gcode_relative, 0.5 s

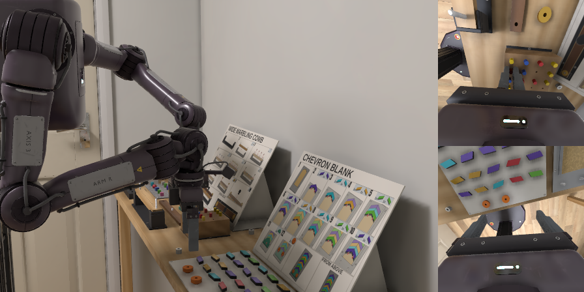R 360 -104 124, 0 0 -100, 0 -100 0, 110. L 401 284 65, 0 0 -100, 99 16 0, 8. Base. Camera 229 -1284 531, 16 97 -17, 99 -17 -1

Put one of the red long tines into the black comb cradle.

T2 G91 G1 X-1.7 Y1.5 Z56.5 A0.0 B0.0 C0.0 S0.2
